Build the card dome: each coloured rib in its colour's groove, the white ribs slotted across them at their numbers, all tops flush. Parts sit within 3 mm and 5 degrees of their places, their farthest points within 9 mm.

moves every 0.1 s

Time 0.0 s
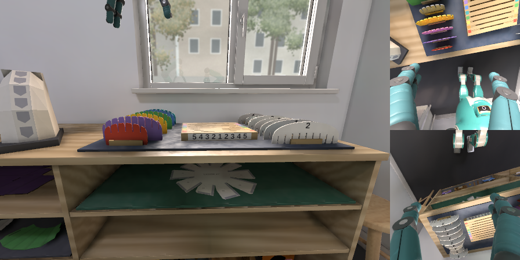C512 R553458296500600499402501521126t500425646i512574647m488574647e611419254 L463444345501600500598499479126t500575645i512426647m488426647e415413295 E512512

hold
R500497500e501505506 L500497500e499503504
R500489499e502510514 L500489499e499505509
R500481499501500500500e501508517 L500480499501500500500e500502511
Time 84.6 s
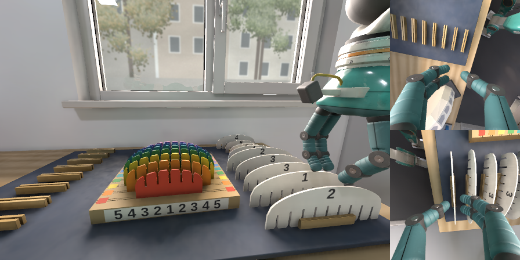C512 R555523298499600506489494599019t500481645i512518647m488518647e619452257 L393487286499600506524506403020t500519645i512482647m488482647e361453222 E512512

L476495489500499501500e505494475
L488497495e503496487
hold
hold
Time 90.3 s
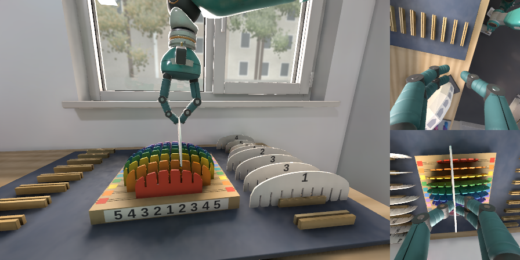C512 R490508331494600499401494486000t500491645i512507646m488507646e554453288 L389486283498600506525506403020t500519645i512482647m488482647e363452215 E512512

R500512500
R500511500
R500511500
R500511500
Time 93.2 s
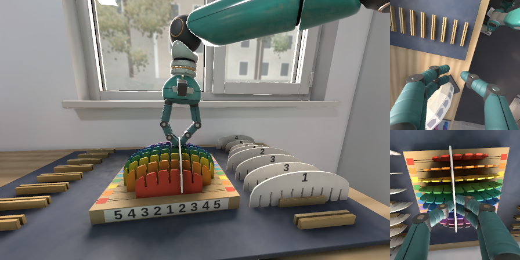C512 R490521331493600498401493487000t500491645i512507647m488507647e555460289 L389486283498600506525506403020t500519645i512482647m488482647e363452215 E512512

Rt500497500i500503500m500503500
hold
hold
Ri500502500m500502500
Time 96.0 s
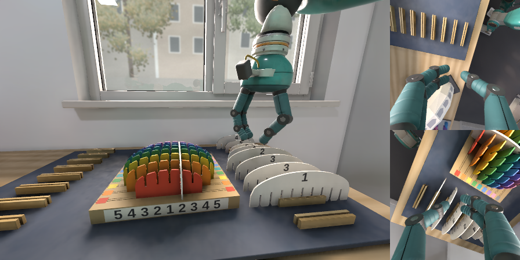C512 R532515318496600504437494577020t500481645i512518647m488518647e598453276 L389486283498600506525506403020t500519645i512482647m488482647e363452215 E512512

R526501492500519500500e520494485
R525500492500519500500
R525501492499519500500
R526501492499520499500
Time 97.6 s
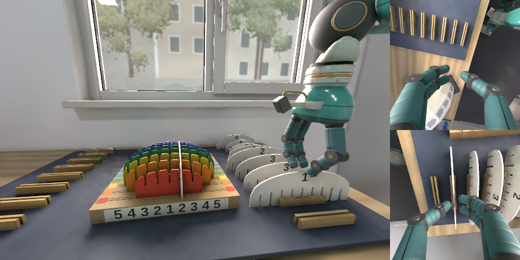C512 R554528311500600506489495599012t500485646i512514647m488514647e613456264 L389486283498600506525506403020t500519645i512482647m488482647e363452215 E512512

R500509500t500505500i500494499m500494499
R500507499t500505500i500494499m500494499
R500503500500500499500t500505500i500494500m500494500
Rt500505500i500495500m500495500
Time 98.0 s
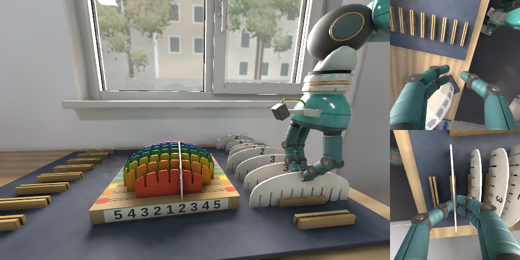C512 R554531311501600505489495599001t500490646i512508647m488508647e613457265 L389486283498600506525506403020t500519645i512482647m488482647e363452215 E512512

Rt500501500i500499500m500500499
R500501500t500504498i500498498m500498498
Rt500507496i500496497m500496497
Rt500508496i500494497m500494498
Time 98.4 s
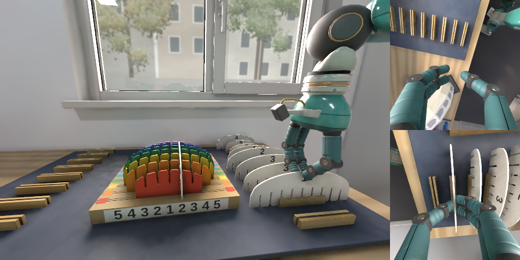C512 R554531311501600505489495599000t500491645i512507646m488508646e613457265 L389486283498600506525506403020t500519645i512482647m488482647e363452215 E512512

Rm500494498
R500494500
R500483500
R500469500
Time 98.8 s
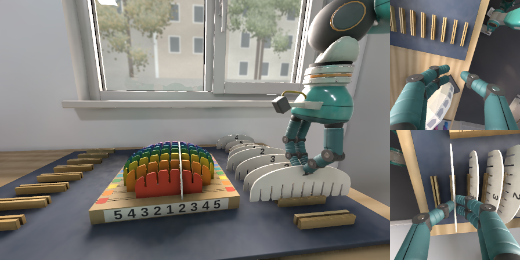C512 R554526311501600506489495599000t500492645i512507646m488507646e613456264 L389486283498600506525506403020t500519645i512482647m488482647e363452215 E512512

R500456499
R497452500500499500500
R492455502499497500500e493477501
R487466504499492500500
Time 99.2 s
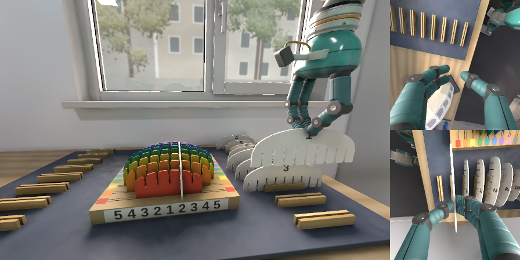C512 R552507311500600505486495599000t500492645i512507646m488507646e612447263 L389486283498600506525506403020t500519645i512482647m488482647e363452215 E512512

R482475505500486500500
R478485506500482500500
R476491507500481500500
R474496507500481500500
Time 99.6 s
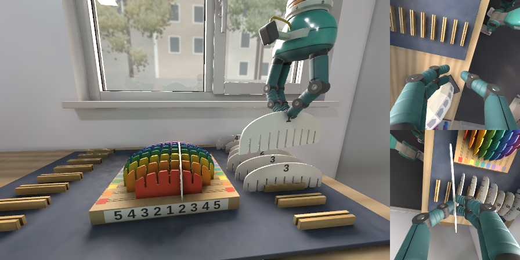C512 R542501314499600505461495592000t500492645i512507646m488507646e606445268 L389486283498600506525506403020t500519645i512482647m488482647e363452215 E512512

R474498507500481500500
R473500507500481500500
R473500508501481500500
R474501508501481500500e479500513
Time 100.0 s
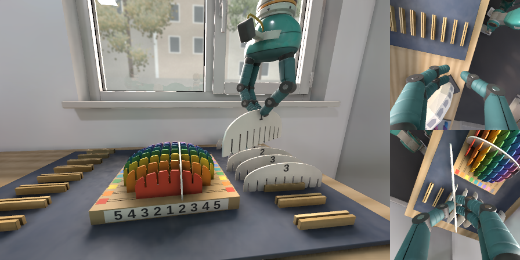C512 R530501317498600504436495577000t500492645i512507646m488507646e597446275 L389486283498600506525506403020t500519645i512482647m488482647e363452215 E512512

R474501507500481501500
R474500507500481501500
R474500507500481500500
R473500508501480500500
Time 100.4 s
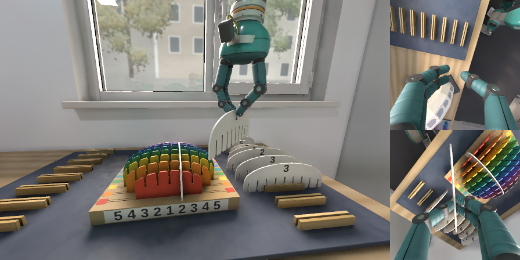C512 R519501320496600503417495555000t500492645i512507646m488507646e587447280 L389486283498600506525506403020t500519645i512482647m488482647e363452215 E512512

R473501508501480500500
R473500508500481500500
R473500507500482500500
R473500507501481500500
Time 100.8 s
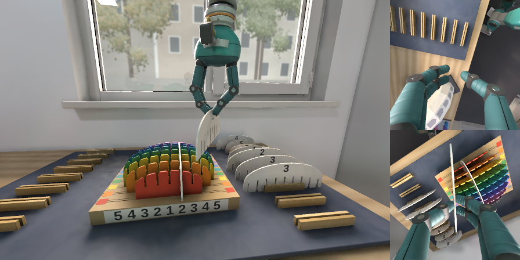C512 R507501324495600502404495529000t500492645i512507646m488507646e576449285 L389486283498600506525506403020t500519645i512482647m488482647e363452215 E512512

R473501507501480500500e474501506
R473500508500480501500e473500505
R473500508500481501500
R473500508501482500500
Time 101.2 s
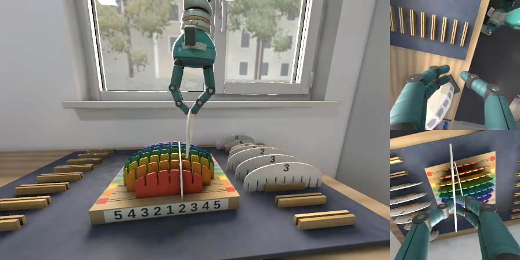C512 R495501327494600500400494500000t500492645i512507646m488507646e564449287 L389486283498600506525506403020t500519645i512482647m488482647e363452215 E512512

R472502507501484500500
R474505507500488500500
R477509507
R484509505
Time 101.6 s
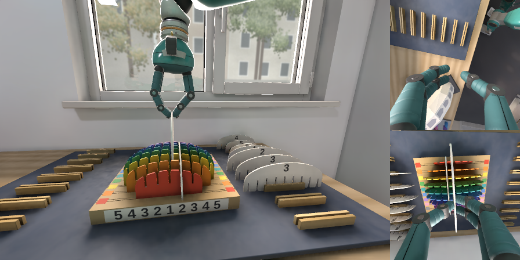C512 R485504330495600499401494486000t500492645i512507646m488507646e550451288 L389486283498600506525506403020t500519645i512482647m488482647e363452215 E512512

R493504502
hold
hold
R500501500
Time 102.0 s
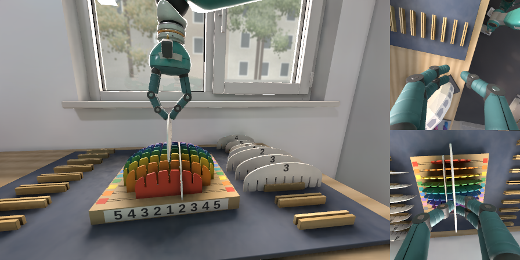C512 R484504330494600500401494486000t500492645i512507646m488507646e548452288 L389486283498600506525506403020t500519645i512482647m488482647e363452215 E512512

R500503500501500501500
R500507500
R501511501
R500514500
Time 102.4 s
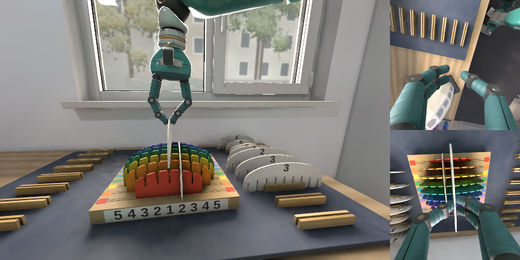C512 R484507330494600500401494486000t500492645i512507646m488507646e550454288 L389486283498600506525506403020t500519645i512482647m488482647e363452215 E512512

R500514500
R500514500
R500513500e499502501
Re499501501
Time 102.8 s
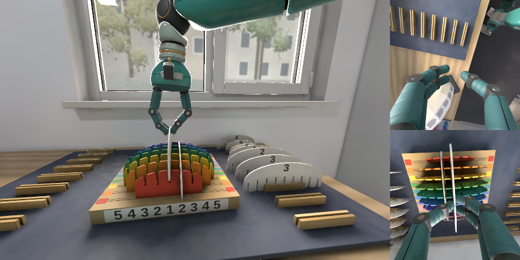C512 R484513330494600500401494486000t500492645i512507646m488507646e550456289 L389486283498600506525506403020t500519645i512482647m488482647e363452215 E512512

R500501500
hold
hold
hold
R500501500499500500500
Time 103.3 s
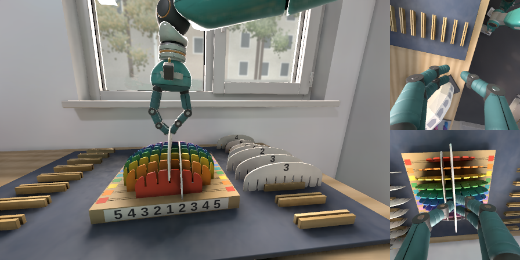C512 R484513330493600500401494486000t500492645i512507646m488507646e550456289 L389486283498600506525506403020t500519645i512482647m488482647e363452215 E512512

R500502500
R500504500
R500505500
R500505500
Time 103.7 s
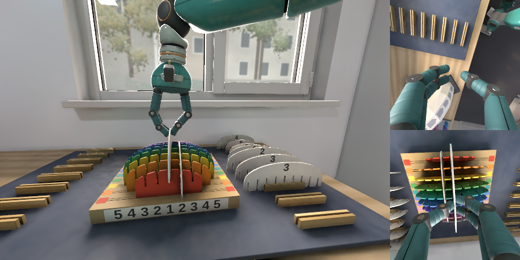C512 R484515330493600500401493486000t500492645i512507646m488507646e550457289 L389486283498600506525506403020t500519645i512482647m488482647e363452215 E512512

R500505500
R500506500
R500506500
R500505500
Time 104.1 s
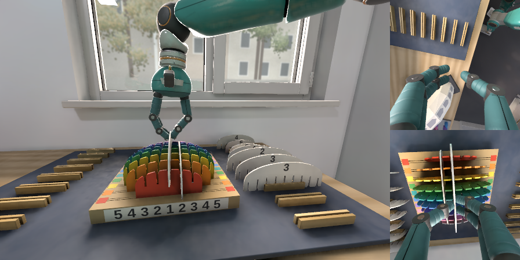C512 R484517330494600500401494486000t500492645i512507646m488507646e550458289 L389486283498600506525506403020t500519645i512482647m488482647e363452215 E512512

R500505500
R500505500
R500505500
R500505501
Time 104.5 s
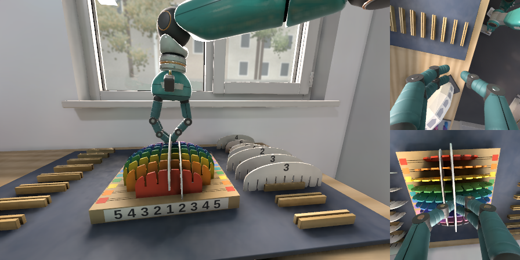C512 R484519330493600500401493486000t500492645i512507646m488507646e550459289 L389486283498600506525506403020t500519645i512482647m488482647e363452215 E512512

R500505501
R500503500
hold
hold
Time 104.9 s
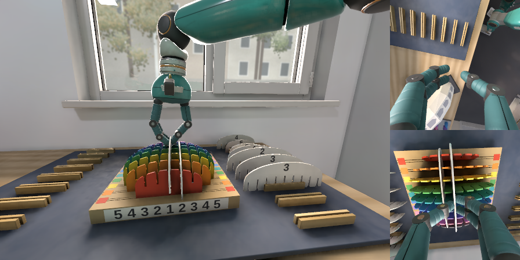C512 R484520330494600500401494486000t500491645i512507646m488507646e550460289 L389486283498600506525506403020t500519645i512482647m488482647e363452215 E512512

hold
Rt500503499i500497499m500497499
Rt500500499i500499500m500499500
Rt500498500i500502500m500502500
Rt500498500i500502500m500502500
Ri500502500
Rm500501500
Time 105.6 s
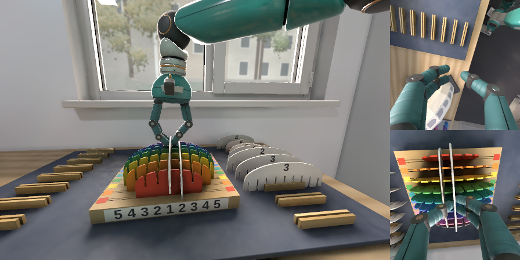C512 R484520330494600500401494486003t500489645i512509646m488509646e550460289 L389486283498600506525506403020t500519645i512482647m488482647e363452215 E512512

R500495500i500501500m500501500
R500486500t500499500i500501500m500502500
R500485500i500501500
R500492500i500501500
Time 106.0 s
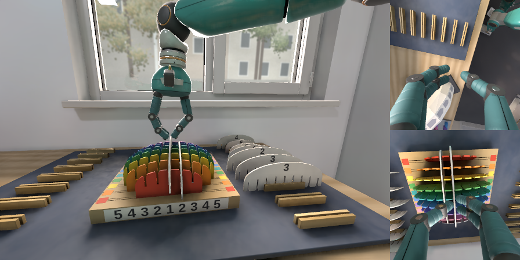C512 R484516330493600500401494486005t500488645i512510646m488511646e550458289 L389486283498600506525506403020t500519645i512482647m488482647e363452215 E512512

hold
hold
R497498502499500501500
R495497504499500502500
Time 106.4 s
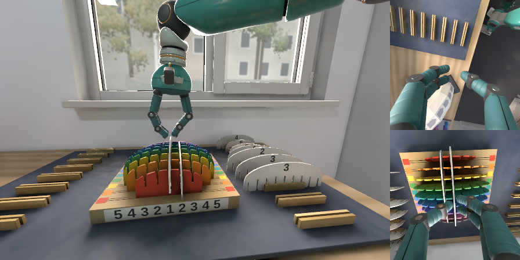C512 R484515331493600499401493486006t500488645i512511646m488511646e549458289 L389486283498600506525506403020t500519645i512482647m488482647e363452215 E512512

R493498505499500503500
R493499505499500503500
R495500503
hold
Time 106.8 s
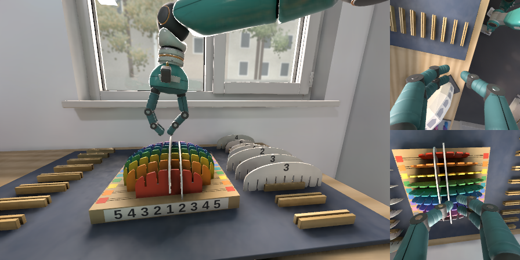C512 R481514332489599498402489486006t500488645i512511646m488511646e547459289 L389486283498600506525506403020t500519645i512482647m488482647e363452215 E512512

hold
hold
R501501501
R500503501
R500505500
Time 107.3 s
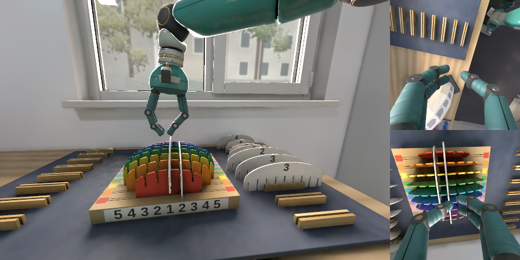C512 R481515333489599498402489486006t500488645i512511646m488511646e546459289 L389486283498600506525506403020t500519645i512482647m488482647e363452215 E512512

R500505500
R500505500
R500505500
R499505500e500498499
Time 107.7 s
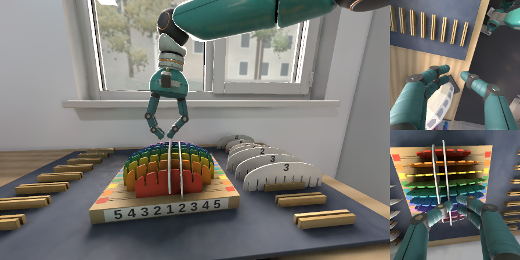C512 R481517333490599498402489486006t500488645i512511646m488511646e547460289 L389486283498600506525506403020t500519645i512482647m488482647e363452215 E512512

R499505500e500499499
R500505500
R500506500t500499501
R500505500
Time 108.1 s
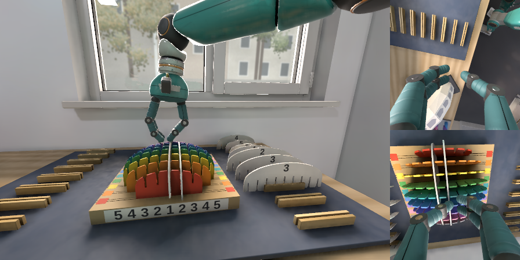C512 R481519333490599498402489486005t500488645i512511646m488511646e546461289 L389486283498600506525506403020t500519645i512482647m488482647e363452215 E512512

R500505500
R500504500
hold
hold
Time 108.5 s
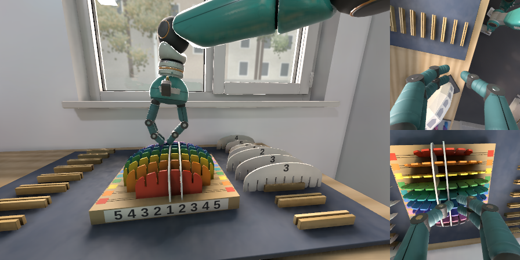C512 R481521333490599498402489486005t500489645i512511646m488511646e546461289 L389486283498600506525506403020t500519645i512482647m488482647e363452215 E512512

R504491499500501500500t500490500i500507500m500507500
R510482498500504500500t500489500
R519482498500510500500t500493500
R526490497499516500500t500499500
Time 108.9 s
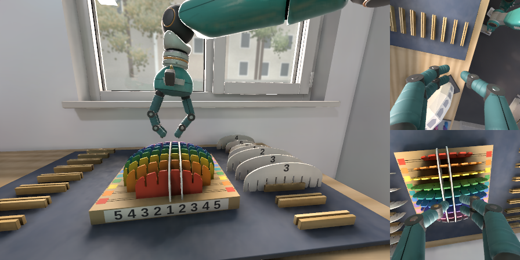C512 R485515332490599499401490493020t500479646i512517646m488517646e552458289 L389486283498600506525506403020t500519645i512482647m488482647e363452215 E512512

R530496496499519500500
R530499496499520499500e531493498
R530501496499520499500
R531500496499519499500
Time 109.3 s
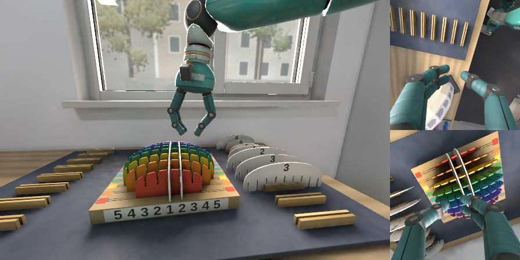C512 R498514330490600501403490523020t500480646i512518646m488518646e566456288 L389486283498600506525506403020t500519645i512482647m488482647e363452215 E512512

R531500496499519499500
R530501496499519499500
R529501496499519499500
R530500496500520500500
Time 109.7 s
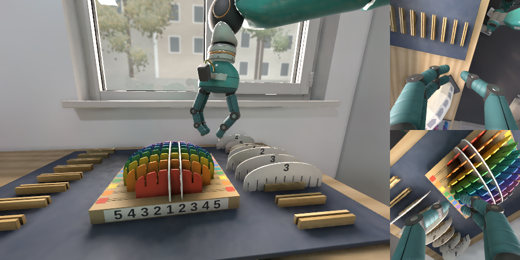C512 R511514329492600503413492549020t500481646i512518646m488518646e578455285 L389486283498600506525506403020t500519645i512482647m488482647e363452215 E512512

R530500496500519500500
R530501496499519499500e522495491
R530501496499519499500e523494489
R530500496499519499500
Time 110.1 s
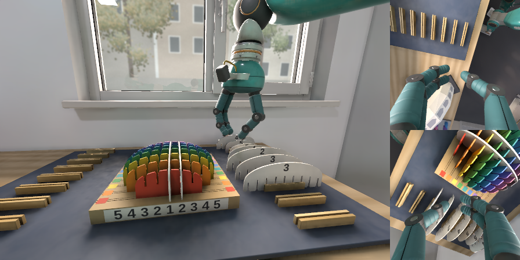C512 R523515327494600505429492570020t500481646i512518646m488518646e589454281 L389486283498600506525506403020t500519645i512482647m488482647e363452215 E512512

R530501495499519499500
R530500496499519499500
R530500496499519500500
R530501496499520500500
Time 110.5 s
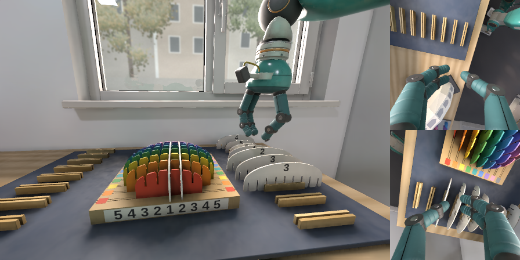C512 R538515325496600505455494589020t500481646i512518646m488518646e599453276 L389486283498600506525506403020t500519645i512482647m488482647e363452215 E512512

R529502496499520499500
R529503497500519499500
R525511497500517499500e514500489
R520520498499515499500e510505493
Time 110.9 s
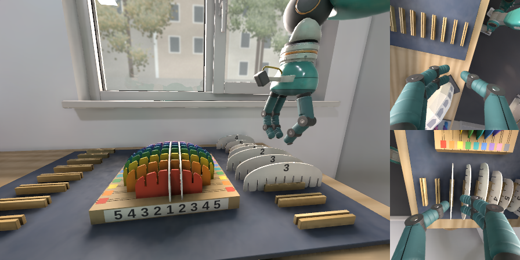C512 R550517324499600506482494598020t500481646i512518646m488518646e606453270 L389486283498600506525506403020t500519645i512482647m488482647e363452215 E512512

R511525499499509500500e506510497
R504524500e502510500
R500514500
hold
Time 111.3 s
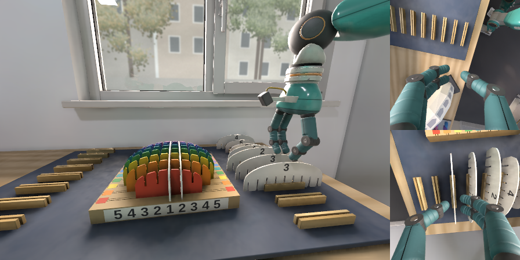C512 R553526323499600505490495599020t500481646i512518646m488518646e607457270 L389486283498600506525506403020t500519645i512482647m488482647e363452215 E512512

hold
hold
hold
R500506500501500499500t500504500i500496500m500496500
R500512501t500505500m500495500
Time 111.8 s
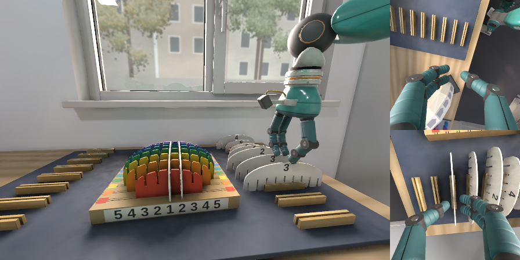C512 R553528323500600506490494599017t500482646i512516646m488517646e607457270 L389486283498600506525506403020t500519645i512482647m488482647e363452215 E512512

R500513500t500505500i500496500
R500510500t500505500i500495500m500495500
R500506500t500505500m500495500
R500503500t500505500i500495500m500495500
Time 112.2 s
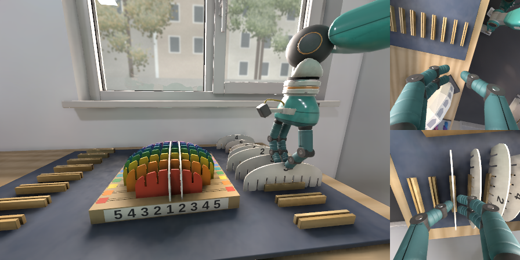C512 R553531323500600506490494599007t500488646i512512646m488512647e607459270 L389486283498600506525506403020t500519645i512482647m488482647e363452215 E512512

Rt500505500i500495500m500495500
R500501500t500505500i500495500m500495500
Rt500501500i500495500m500495500
Rt500503499i500499499m500498499
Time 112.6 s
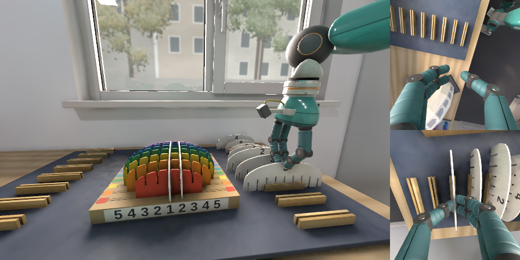C512 R553532323500600506490494599000t500490646i512508647m488507647e607459270 L389486283498600506525506403020t500519645i512482647m488482647e363452215 E512512

R500499500t500506497i500497498m500496498
R500491500t500510495i500495497m500495497
R500479500m500494497
R500464500t500509496i500493497m500493497
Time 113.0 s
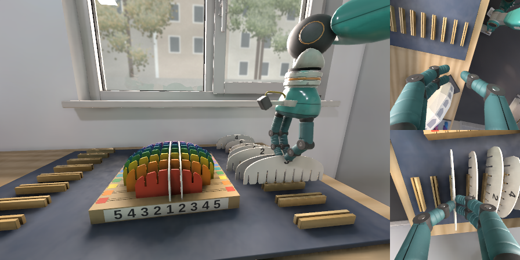C512 R553526323500600506490494599000t500492645i512508646m488508647e607458270 L389486283498600506525506403020t500519645i512482647m488482647e363452215 E512512

R499455500
R496455500e496478499
R493461500500498500500e493479501
R490471501500492500500
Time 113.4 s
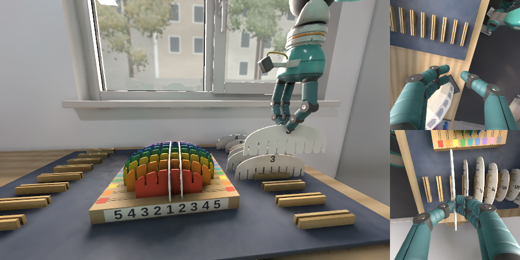C512 R551509323500600506489494599000t500492645i512508646m488507647e606449269 L389486283498600506525506403020t500519645i512482647m488482647e363452215 E512512

R487480502500485500500
R484488503500482500500
R482490503500482500500
R481494503500482500500
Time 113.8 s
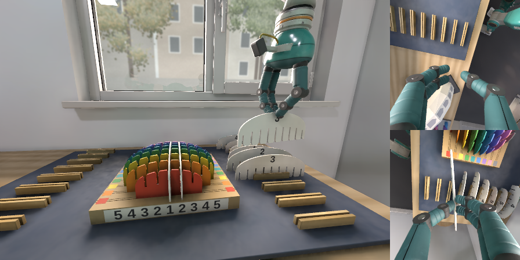C512 R545502324498600506465494594000t500492645i512508646m488507647e602447272 L389486283498600506525506403020t500519645i512482647m488482647e363452215 E512512

R480496503500482500500
R480498503500482500500
R479499503500482500500
R479500503500482500500
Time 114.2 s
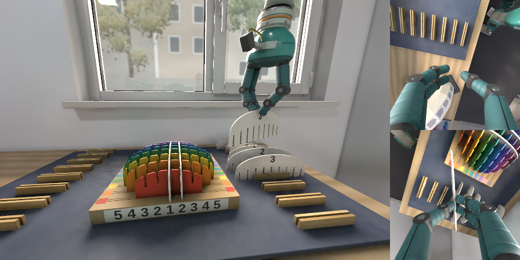C512 R535501326497600505438494579000t500492645i512508646m488507647e596448276 L389486283498600506525506403020t500519645i512482647m488482647e363452215 E512512

R480500503500482500500e485498508
R480501503501482500500
R480501503501482501500
R480500503500482501500
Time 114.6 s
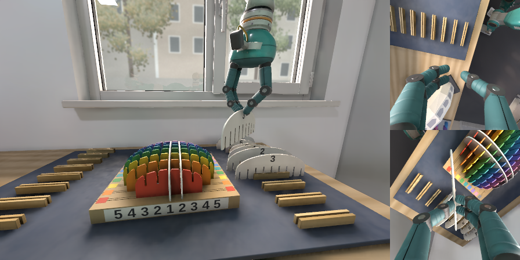C512 R526501327495600504420494559000t500492645i512508646m488507647e589447280 L389486283498600506525506403020t500519645i512482647m488482647e363451215 E512512

R480500503500482500500
R479501503500481500500
R479501503500481500500
R479501503500482500500
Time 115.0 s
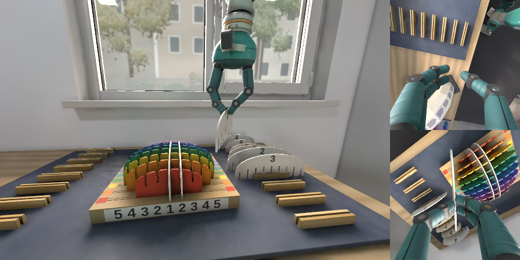C512 R517501328494600502406494534000t500492645i512508646m488507647e582449283 L389486283498600506525506403020t500519645i512482647m488482647e363451215 E512512

R479500504501482500500
R480500504501482500500
R480500503500482501500
R479500503500482501500e481499504
